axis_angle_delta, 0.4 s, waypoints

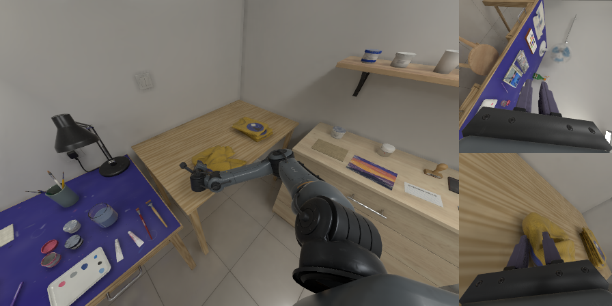R 537 -589 60, 47 -78 -42, -29 -59 75, 30. L 543 321 306, 89 20 -41, 40 9 91, 18. Base. Head -72 42. Camera 186 -79 689, 23 -71 -67, -95 -31 0

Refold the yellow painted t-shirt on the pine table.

right position: -1.2 2.0 1.4; rotation: -0.18 0.98 0.06 0.1
left position: 0.0 0.0 0.0
head: 0.1 0.0
